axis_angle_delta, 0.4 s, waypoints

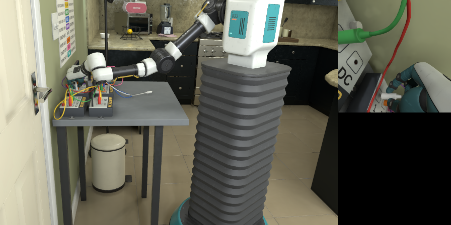R 515 -590 924, -37 -57 -73, 78 -62 8, 0, tips 13 38 124, 25 57 126, 7 45 63, -10 43 56, -22 42 50. Base. Camera 1182 769 1338, -65 -68 -34, -73 68 6

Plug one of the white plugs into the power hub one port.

position: -0.2 0.0 -0.2; rotation: 0.30 0.91 -0.27 0.8; thumb: 0.2 0.9 -0.3; index: -0.7 -1.2 -0.5; middle: 0.0 0.0 0.0; ring: 0.0 0.0 0.0; little: 0.0 0.0 0.0
base: 0.0 0.0 0.0
